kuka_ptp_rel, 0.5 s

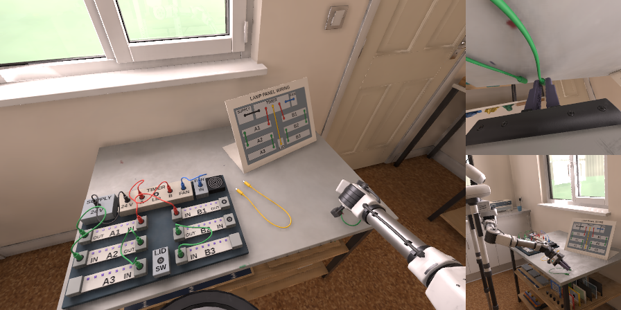R joints 108 86 -112 96 28 -45 -98, 569 -592 29, 41 -66 -63, 85 52 0, 10. Torso joints 591. Base. Camera 249 -23 657, 70 -20 -69, -28 -96 0

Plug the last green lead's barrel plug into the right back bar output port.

PTP_REL {A1 -5.45, A2 9.24, A3 4.73, A4 -4.24, A5 30.59, A6 -12.34, A7 -7.13}
GRIP(0.0)
